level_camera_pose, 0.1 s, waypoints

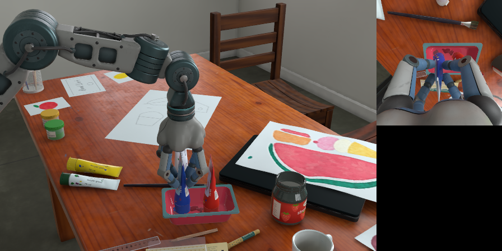R -22 575 849, 0 100 0, 76 0 -65, 30, tips 0 -26 156, 22 0 155, 0 23 155, -25 0 156. Camera 686, -1 46 89, 100 1 0
R495644462500600500576500435030t500500500i500500500m500500500r500500500

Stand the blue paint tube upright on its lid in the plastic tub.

R495647462500600500576500435016t500505498i491500496m500490496r512500495
